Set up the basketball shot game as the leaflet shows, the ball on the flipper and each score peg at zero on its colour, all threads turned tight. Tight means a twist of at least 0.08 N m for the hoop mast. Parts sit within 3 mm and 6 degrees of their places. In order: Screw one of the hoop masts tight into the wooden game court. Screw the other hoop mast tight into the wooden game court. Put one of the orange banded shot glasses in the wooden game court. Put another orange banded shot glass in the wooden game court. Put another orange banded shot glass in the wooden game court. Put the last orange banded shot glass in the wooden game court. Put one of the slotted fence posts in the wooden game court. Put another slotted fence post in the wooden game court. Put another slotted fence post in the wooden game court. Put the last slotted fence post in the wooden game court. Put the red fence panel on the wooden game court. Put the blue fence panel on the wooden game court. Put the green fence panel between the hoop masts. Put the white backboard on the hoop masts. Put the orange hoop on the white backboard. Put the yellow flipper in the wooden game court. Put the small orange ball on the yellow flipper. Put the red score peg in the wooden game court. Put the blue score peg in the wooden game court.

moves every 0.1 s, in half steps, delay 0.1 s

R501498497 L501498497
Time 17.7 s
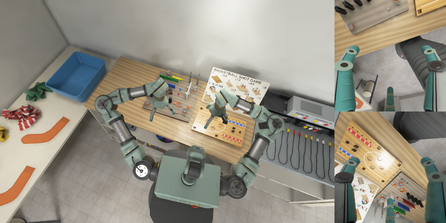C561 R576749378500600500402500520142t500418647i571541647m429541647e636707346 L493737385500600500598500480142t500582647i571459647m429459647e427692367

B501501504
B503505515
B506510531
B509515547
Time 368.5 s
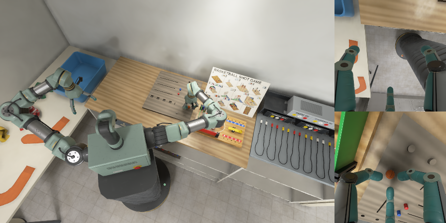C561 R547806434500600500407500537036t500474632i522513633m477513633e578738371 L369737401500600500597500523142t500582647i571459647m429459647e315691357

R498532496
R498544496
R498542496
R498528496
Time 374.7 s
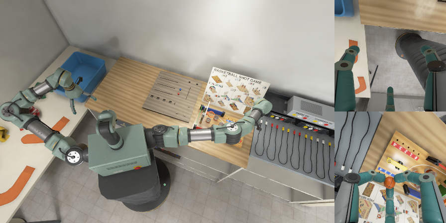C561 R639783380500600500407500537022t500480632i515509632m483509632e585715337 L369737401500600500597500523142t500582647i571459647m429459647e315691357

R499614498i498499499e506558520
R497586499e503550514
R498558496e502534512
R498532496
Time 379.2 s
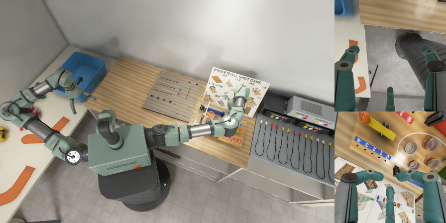C561 R615786414500600500407500536033t500475633i521512632m479512633e584719353 L369737402500600500597500523142t500582647i571459647m429459647e315691357

R410502600
R404502597
R400500590
R393500584
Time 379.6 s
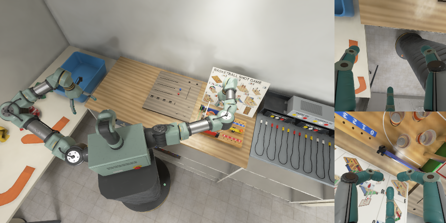C561 R602787430500600500407500536033t500475633i521512632m479512633e582723362 L369737402500600500597500523142t500582647i571459647m429459647e315691357

R390500579
R386502575
R382502568
R377502563
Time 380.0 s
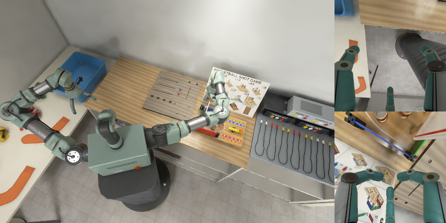C561 R581788445500600500407500536033t500475633i521512632m479512633e577730376 L369737401500600500597500523142t500582647i571459647m429459647e315691357

R375500558
R374500552
R373500550e456520572
R371502546e453514571
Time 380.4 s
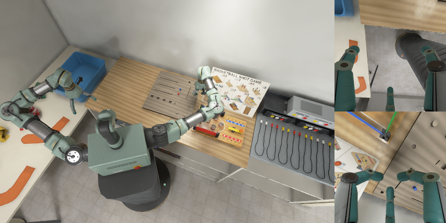C561 R563788454500600500407500536033t500475633i521512632m479512633e573733384 L369737402500600500597500523142t500582647i571459647m429459647e315691357

R371502546e446516575
R374512544
R381528543
R403554534
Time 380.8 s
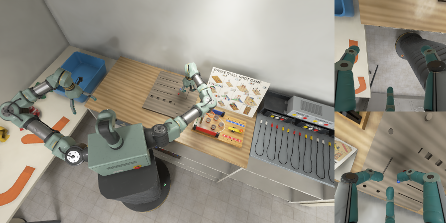C561 R541789462500600500407500536033t500475633i521512632m479512633e565736396 L369737401500600500597500523142t500582647i571459647m429459647e315691357

R435578522
R467582510
R488566502
R496542497
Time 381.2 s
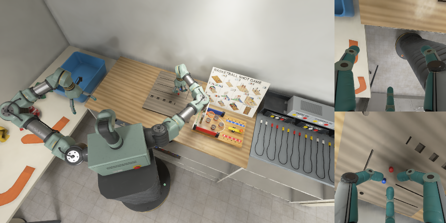C561 R527803467500600499407500536033t500475633i521512632m478512633e556745403 L369737402500600500597500523142t500582647i571459647m429459647e315691357

R501520497
R500508496
hold
hold
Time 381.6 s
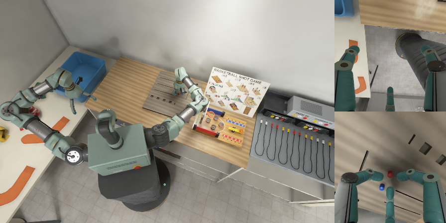C561 R528807467500600500407500536033t500475633i521512632m478512633e556746402 L369737401500600500597500523142t500582647i571459647m429459647e315691357

R499496498
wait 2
R499512498t500502500i499499500m501500500
R497528499t500504499i496498498m504498498
R496540497t500501500i499500500m501500500
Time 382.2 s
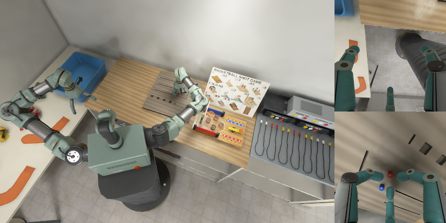C561 R528807467500600500407500536033t500475633i521512632m479512633e556747402 L369737401500600500597500523142t500582647i571459647m429459647e315691357

R496536497t500502499i497498499m503498499
R498522496t500501500i499499501m501499501
R501510497i499499500m502499500
Rt500502499i497498499m503498499
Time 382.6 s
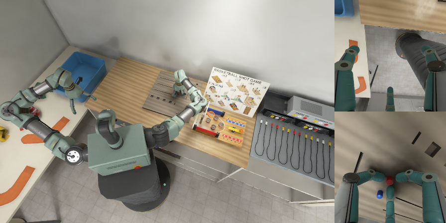C561 R527814467500600500407500536027t500478632i518511632m481511632e555750402 L369737402500600500597500523142t500582647i571459647m429459647e315691357

Rt500500501i499500500m501500500 L498498496
Ri500500501m500500501
Rt500503501i498499501m502499501
Rt500505500i497498501m504498501
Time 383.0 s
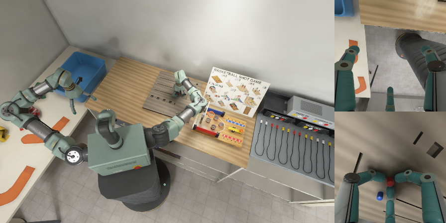C561 R527814467500600500407500536025t500479633i517510632m483510632e555750402 L369737401500600500597500523142t500582647i571459647m429459647e315691357

Rt500505500i496498500
Rt500505500i496497500m504497500
Rt500504500i496497500m505497500
Rt500504500i496497500m505497500
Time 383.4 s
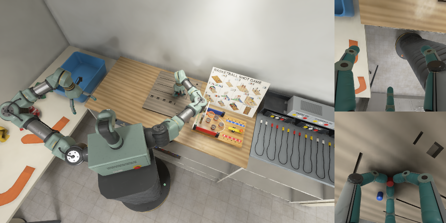C561 R527814467500600500407500536014t500485633i513508633m487508633e555750402 L369737401500600500597500523142t500582647i571459647m429459647e315691357

Rt500500499i499500499m501500499
Rt500501498i497499497m503498497
R498496496t500503497i495498496m504497495
R499490498t500503498
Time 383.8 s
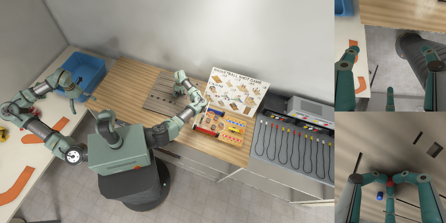C561 R527814467500600500407500536012t500486632i512507632m488507633e555750402 L369737401500600500597500523142t500582647i571459647m429459647e315691357

R499482498
R499478498m504498498
R498476496
R498476496
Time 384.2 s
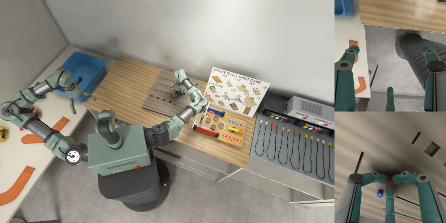C561 R527812467500600500407500536011t500486632i512507632m488506632e555749402 L369737401500600500597500523142t500582647i571459647m429459647e315691357

R499476498
R499482498
hold
hold
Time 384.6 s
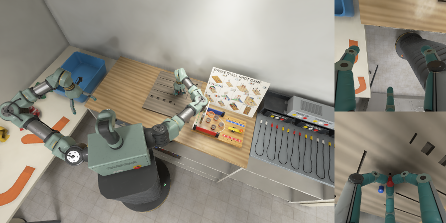C561 R527809467500600500407500536011t500486632i511507632m488506632e556747402 L369737401500600500597500523142t500582647i571459647m429459647e315691357

hold
R498478496
R498456496
R499424498
R499400498i497497498m505498498
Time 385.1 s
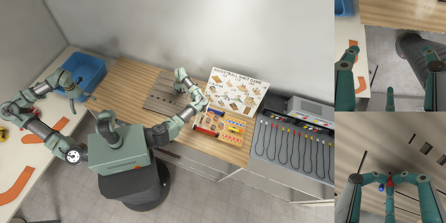C561 R527807467500600500407500536011t500486632i511507632m488506632e556746402 L369737402500600500597500523142t500582647i571459647m429459647e315691357

R499380498
R500368496
R500362496
R504360491
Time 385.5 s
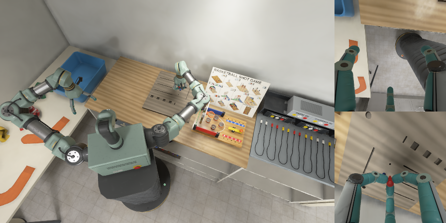C561 R527789467500600500407500536011t500486632i512506632m489506632e557737403 L369737401500600500597500523142t500582647i571459647m429459647e315691357

R515366477
R532380457
R554410430e544446450
R570440408
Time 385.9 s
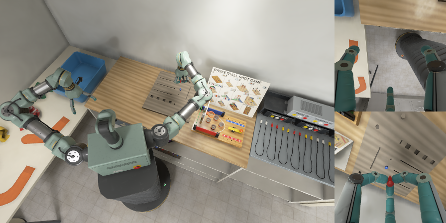C561 R531764463500600500407500536011t500486632i512506632m489506633e562723400 L368737402500600500597500523142t500582647i571459647m429459647e315691357

R581468395
R583486390
R584494392498500501500
R583496390
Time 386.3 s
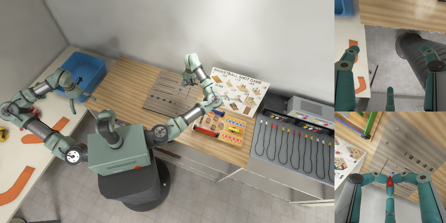C561 R545759447500600501407500536011t500486632i512506632m489506633e574722383 L369737401500600500597500523142t500582647i571459647m429459647e315691357

R583496390
R583496390
R583496390
R583496390498502501500
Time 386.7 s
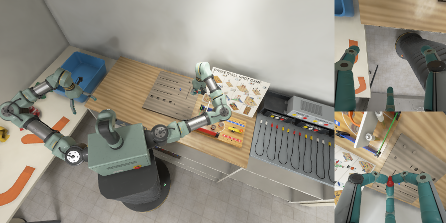C561 R557759431499600500407499536011t500486632i512506632m489506633e580723368 L369737402500600500597500523142t500582647i571459647m429459647e315691357

R585498389
R585498389e513488385 Le502502504
R583496390497500499500e506476380
R583494390e500474386
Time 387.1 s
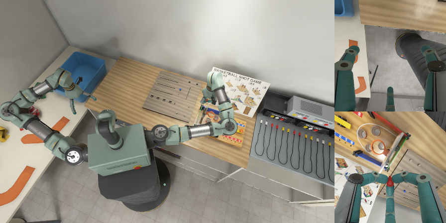C561 R572759413499600500407499537011t500486632i512506632m489506633e585723348 L369737401500600500597500523142t500582647i571459647m429459647e315691357

R584494392
R584494392
R585498389498500501500
R585500389
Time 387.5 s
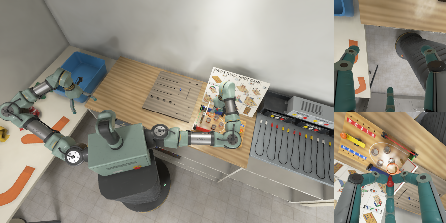C561 R587758395499600499407499537011t500486632i512506632m489506633e585719328 L369737401500600500597500523142t500582647i571459647m429459647e315691357

R582510393i495499498m504497497e479492421
R577528397e480504431
R563560413e484530443
R549588434e489550456
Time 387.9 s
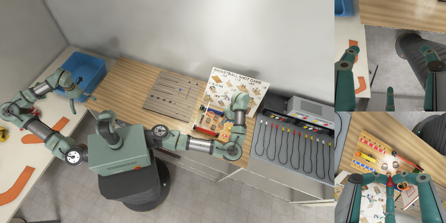C561 R602761377498600498407499537011t500486632i512506632m489506633e581718313 L369737401500600500597500523142t500582647i571459647m429459647e315692357

R529614460e493568474 Le499498503
R512628480e494574485
R502634495e495578494
R499632498e494582501
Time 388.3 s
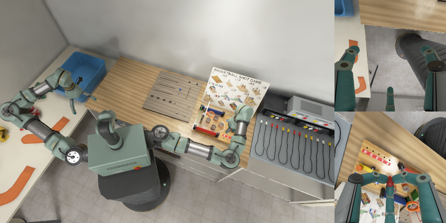C561 R609778369498600498407499537011t500486632i512507632m489506633e580727307 L369737401500600500597500523142t500582647i571459647m429459647e315692358

R497622499i496497497
R498608496
R498582496
R498556496
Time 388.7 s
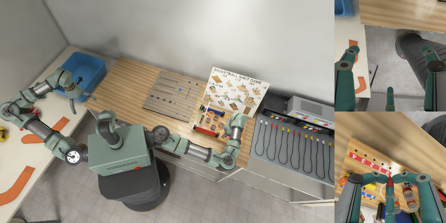C561 R609800369498600498407499537011t500486632i512506632m489506632e578740307 L369737402500600500597500523142t500582647i571459647m429459647e315692358

R499530498
R499514498
R499504498
hold
